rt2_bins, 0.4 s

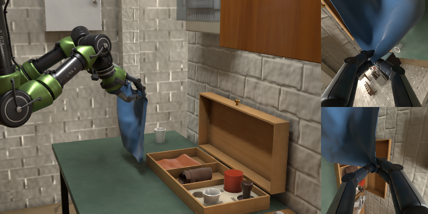R 533 -14 307, 85 23 -47, 46 12 88, 0, tips 0 -5 145, 12 2 148, -12 0 147. L 534 194 311, 82 -9 -56, -38 64 -67, 0, tips 0 0 144, 12 -6 148, -12 -2 146. Base. Camera 93 -1365 586, 35 91 -23, 93 -36 0

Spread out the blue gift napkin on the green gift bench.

0 128 128 128 128 128 128 255 128 128 128 128 128 128 128 128 128 128 132 127 75 130 147 255 128 128 128 128 128 128 128 128 128 128 128 128
